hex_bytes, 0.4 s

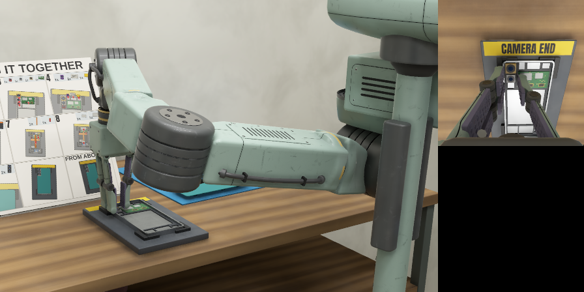R -175 435 1224, 0 100 1, 82 -1 57, 20. Base. Camera 477, 1 26 97, 100 -3 0

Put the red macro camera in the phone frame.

86599A6CC8008037E3CFB800800800
